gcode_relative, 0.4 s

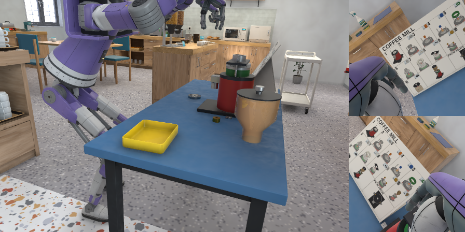R 562 -110 1063, 0 0 -100, 97 26 0, 32, tips 15 14 124, 15 79 126, 6 43 74, -10 40 66. L 543 269 1063, 0 0 -100, -99 16 0, 40, tips 15 -9 125, 15 -84 126, 7 -44 74, -10 -40 66. Base. Camera 566 -1178 1057, -13 93 -34, 99 15 4

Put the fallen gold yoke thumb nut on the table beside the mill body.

T1 G91 G1 X0.0 Y0.0 Z0.0 A0.0 B0.0 C0.0 S31.6
M100 (base) -15.5 60.5 9.4
